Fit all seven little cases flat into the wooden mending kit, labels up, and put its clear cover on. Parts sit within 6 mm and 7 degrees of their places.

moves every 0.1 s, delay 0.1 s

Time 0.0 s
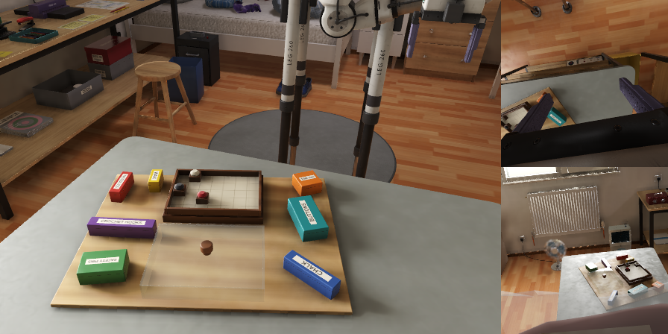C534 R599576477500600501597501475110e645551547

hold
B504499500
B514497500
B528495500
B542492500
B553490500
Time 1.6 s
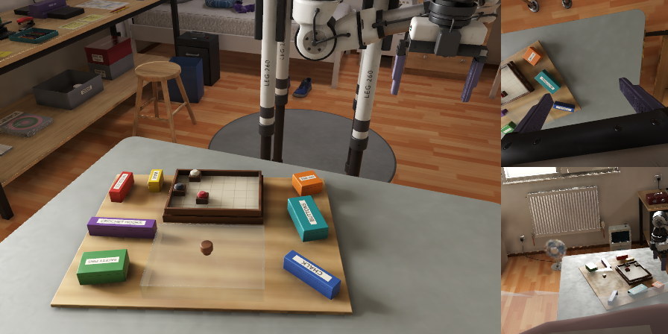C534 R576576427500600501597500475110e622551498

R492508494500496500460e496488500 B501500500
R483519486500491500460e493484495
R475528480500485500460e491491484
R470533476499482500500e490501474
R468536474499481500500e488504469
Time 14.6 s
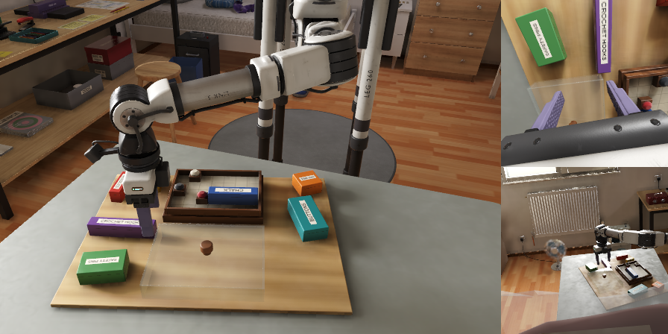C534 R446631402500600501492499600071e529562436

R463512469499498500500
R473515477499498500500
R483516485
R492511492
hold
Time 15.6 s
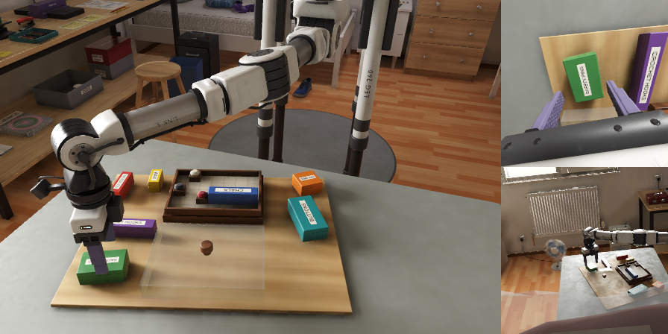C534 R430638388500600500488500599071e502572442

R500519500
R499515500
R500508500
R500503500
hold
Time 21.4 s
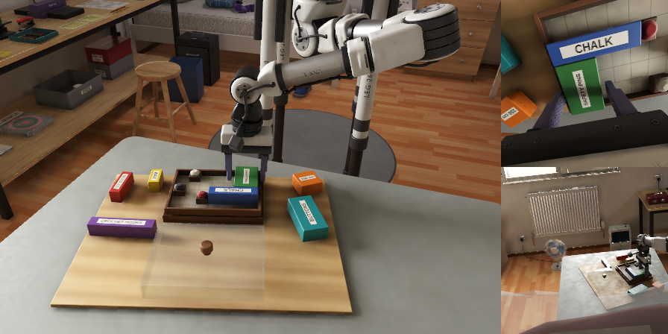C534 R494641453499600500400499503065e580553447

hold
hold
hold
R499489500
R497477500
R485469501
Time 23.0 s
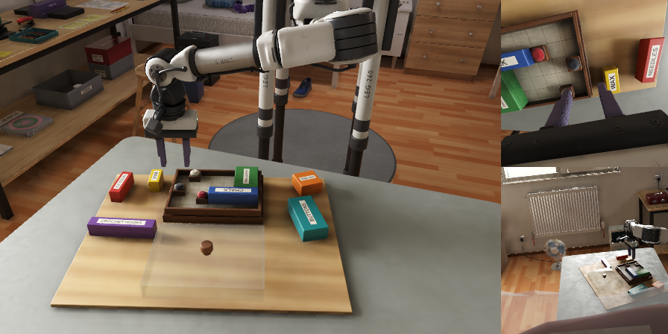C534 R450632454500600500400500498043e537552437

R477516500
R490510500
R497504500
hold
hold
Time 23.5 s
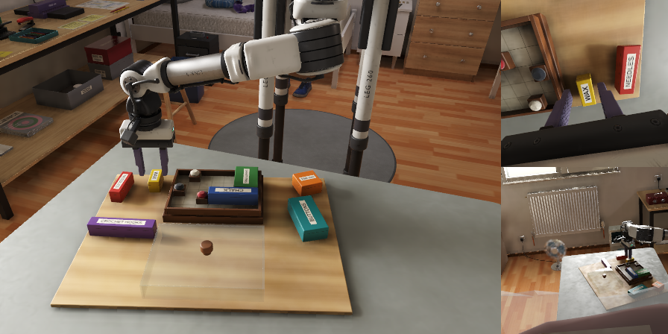C534 R439638454500600499400500497043e525557437

R501505501
R501510501
R501516501501501500500
R501518500
R501514500
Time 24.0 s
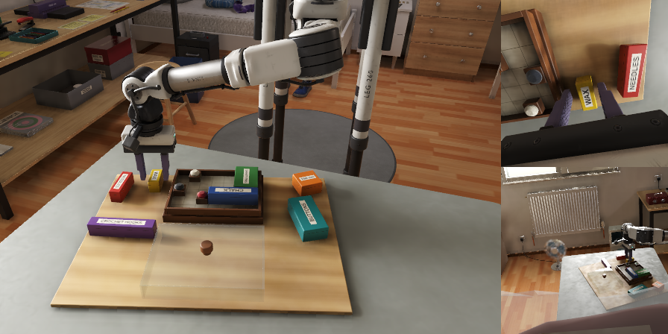C534 R439643454500600500400500498043e525559437

R500508500
hold
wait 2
R500500500500500500472
hold
hold
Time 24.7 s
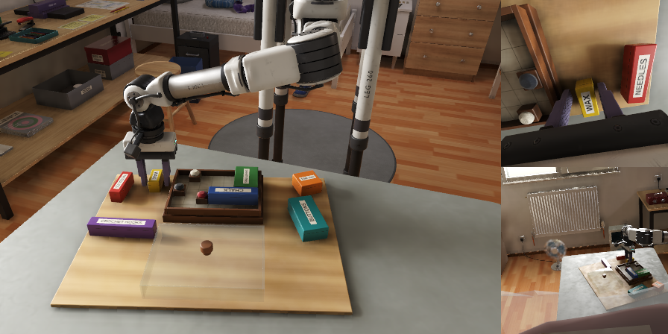C534 R439646454500600500400500498043e524561437

hold
hold
hold
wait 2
R501490500
R504478499
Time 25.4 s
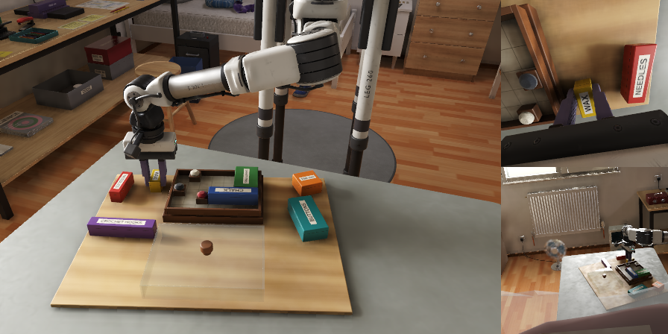C534 R440646455500600500400500498026e524561437

R513467498499500500500
R522463496499501500500
R531467494499502500500
R535476494500502500500
R528492495500502499500
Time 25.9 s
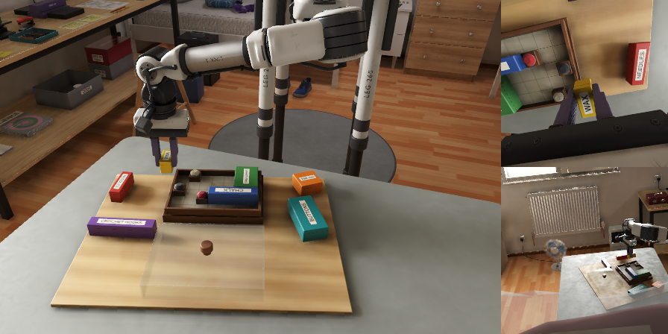C534 R450630453499600499400499500026e535551438

R517505497
R507509498
hold
hold
hold
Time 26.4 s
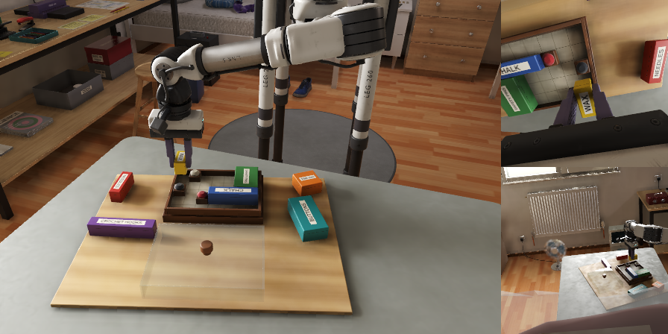C534 R456630451500600499400500501026e543550438

R499506501501500500500
R499512501501501500500
R499515501502501500500
R499515500
R499514500
R499512500
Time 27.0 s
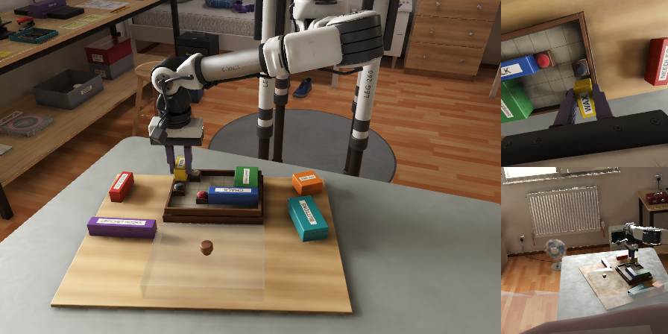C534 R456636452500600501400500502026e542553437

R500510500
R500509499500500500515
R500506500500500500507
hold
hold
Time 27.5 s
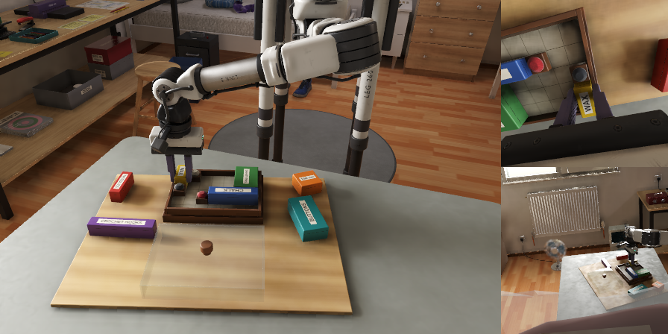C534 R456641452500600501400500502026e541556436

hold
hold
hold
hold
hold
R501488500
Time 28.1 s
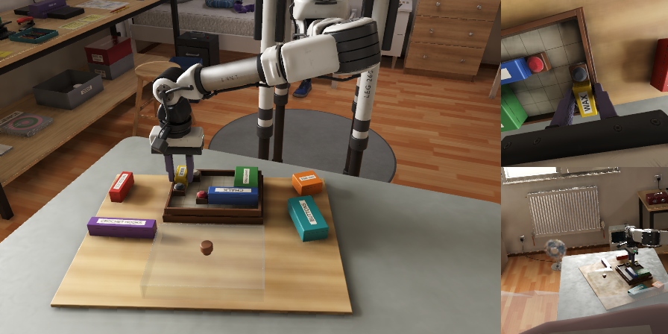C534 R455641452500600501400500502033e541556436

R498475500500501500500
R483467500500502500500
R466472500500503500510
R452486500500504500500e456505501
R446501500500504500500
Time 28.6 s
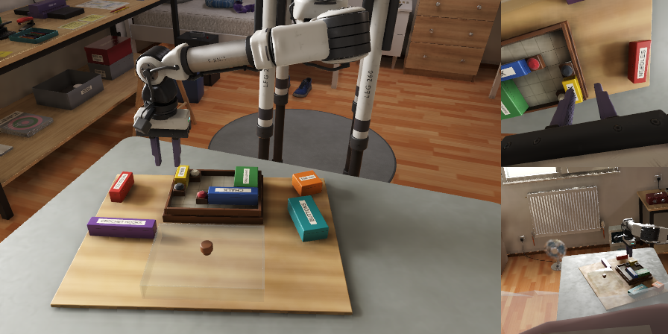C534 R446629452500600501400500506034e536551438

R445513501500504499500
R448518501499504500500
R461520500499503500500
R476519499
R490513499500501501500
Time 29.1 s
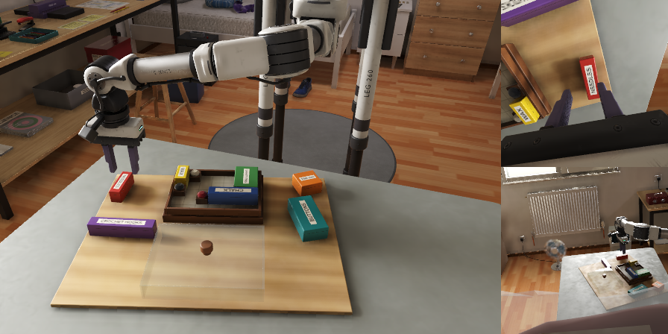C534 R422636452501600501401501512043e511559440

R497506500
hold
R500500500
R500500500
R500504500499500500500
R500509501
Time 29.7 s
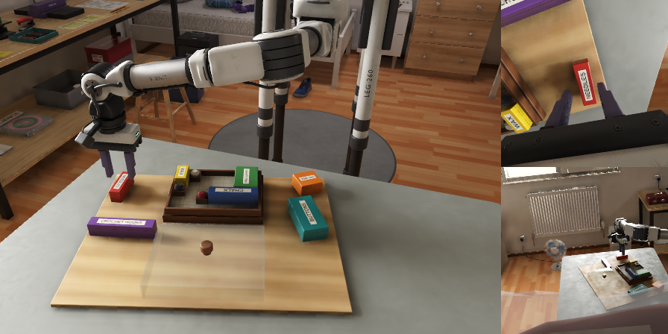C534 R420638452500600501401500513043e508562441

R499515501499500500500
R500518500
R500515500
R500508500
R500503500
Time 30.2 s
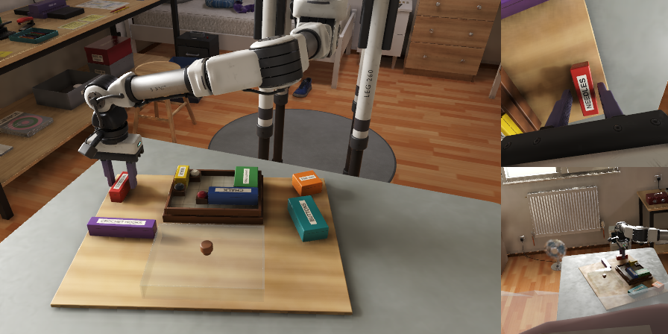C534 R420646452500600499401500513043e507565441

R500501500
R500500500500500500472
R500500500
hold
hold
hold
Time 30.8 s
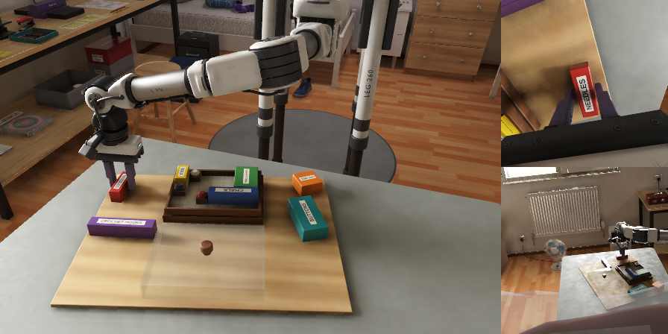C534 R420646452500600499401500513028e507565441

hold
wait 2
R501487500
R503474501500502500500
R512468502500509500500
R521471502500515500500
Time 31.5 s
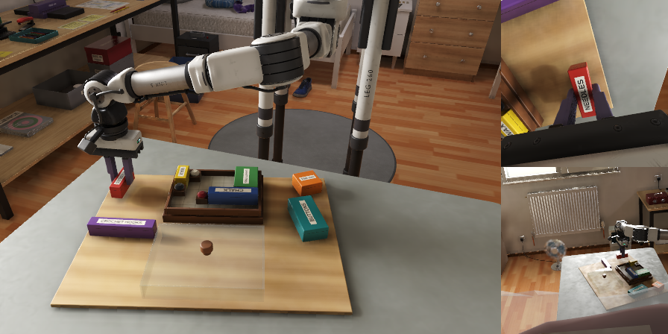C534 R421641452500600499401500514026e508562441

R526478502500518499500
R526484502500519499500
R526489503500520499500
R526491503500520499500
R526493503500519500500
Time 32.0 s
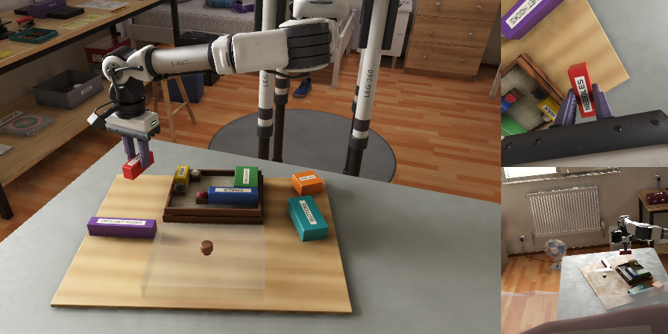C534 R433630453500600499410500544026e521556438

R527494503500519500500
R527495502500519499500
R526495502500519499500
R526495503500519499500
R526495503500519500500
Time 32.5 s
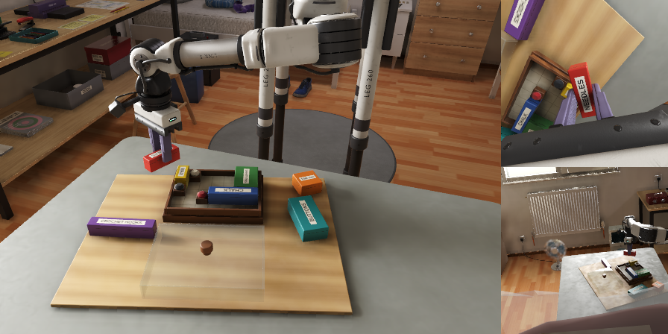C534 R447627455500600499430501572026e534553437

R526495503500519500500
R526496502500519499500
R526496503500520499500
R527497503500520499500
R527498503500519499500e528505502
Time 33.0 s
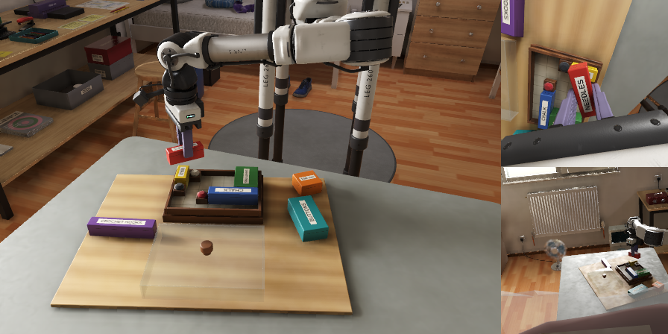C534 R460625456500600499460501591026e548552438

R526499502500519499500
R526502502500519500500
R525506502500518500500
R520511502500514500500
R513515502500509499500
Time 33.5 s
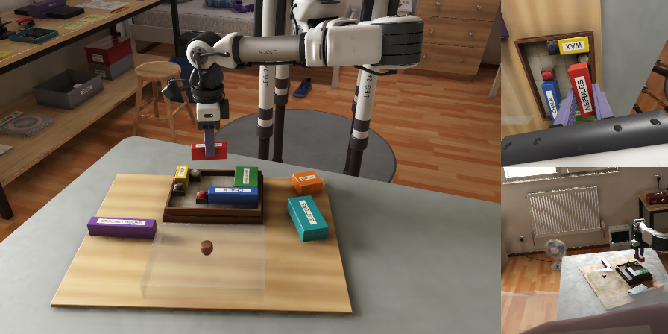C534 R474625458499600499493501600026e562555439

R506511501500504499500
hold
hold
hold
R498504498501501500500
R497508496502502501500
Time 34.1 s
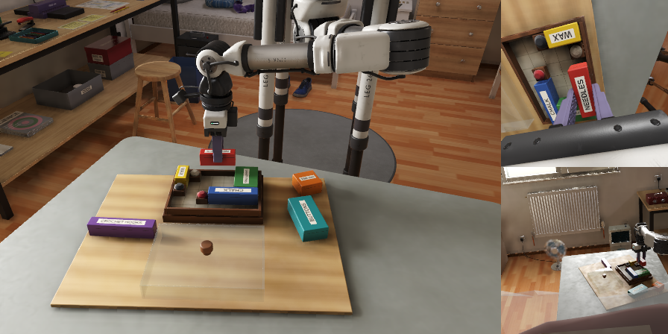C534 R477629458500600499501501600026e565557440

R498509497502501501500
R500507498
R500508500
R500510500
R500511501
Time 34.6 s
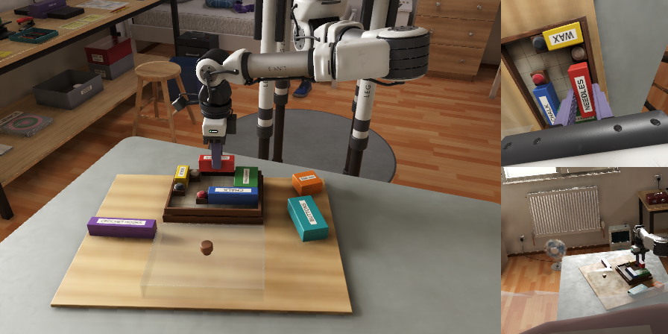C534 R477633457499600501503499600026e565560439

R501511501
R501511501
R501511501
R500510501
R500507501500500500514
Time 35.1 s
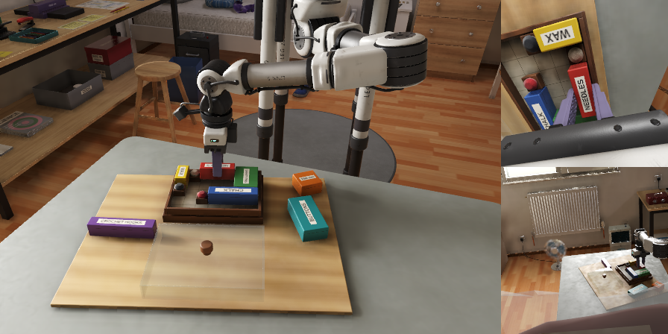C534 R477639458499600501503499600026e564563439

R500503500500500500507
hold
R500502500
hold
hold
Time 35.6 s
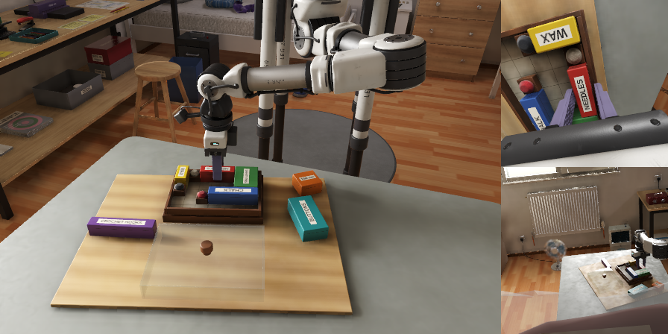C534 R477641458499600501503499600033e564564438

hold
hold
R500488499
R502475499500501500500
R509469496500507500500
R518473491499514500538
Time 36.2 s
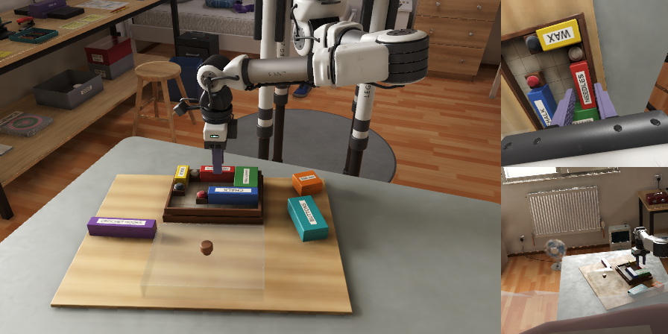C534 R478634458499600502504498600033e565561439

R523482488499518500500
R525491487500519499500
R525498488500520499500
R525500487500520499500
R525502487500519499500
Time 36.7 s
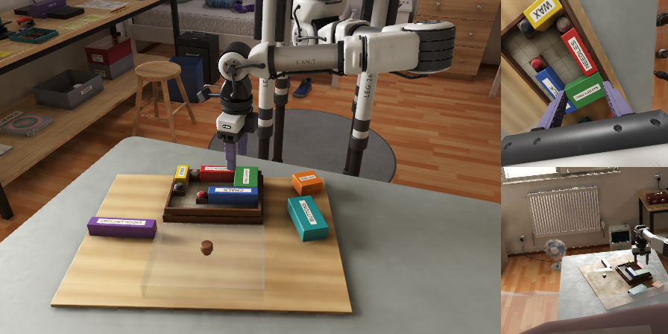C534 R489628452500600501537499593067e578558445

R525503487500519500500
R525504488499519500500
R525504488499519500500e523510514
R525504488499520499500
R525505487500520499500
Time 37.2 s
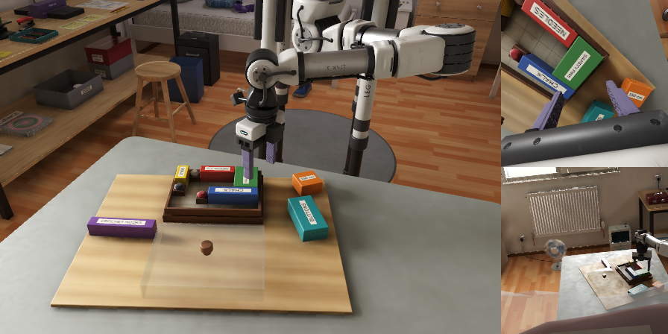C534 R502629445500600500566500575071e591562452

R525505488500519499500
R525505487500519500500
R525506487499520500500
R525507488500520500500
R524509488500519499500
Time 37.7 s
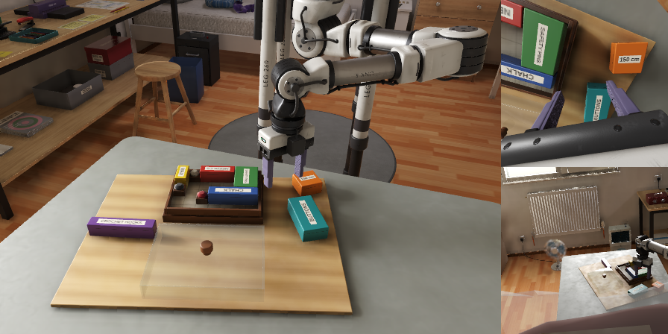C534 R515632439500600500588500547071e602565460

R523511488500518499500
R519513491499515500500
R514513494500510500500
R507509496500505500500
hold
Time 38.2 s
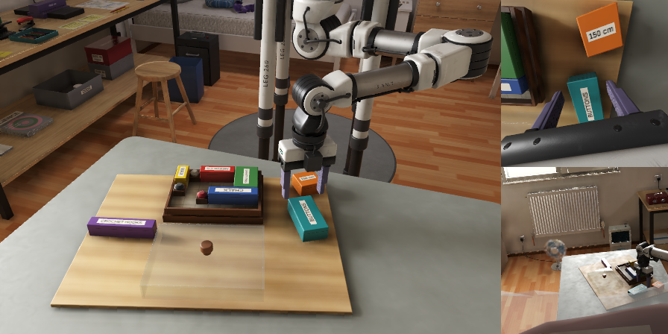C534 R525638434500600500597500523071e609569467

hold
hold
R497504499
R494509498
R495512498
R498512499
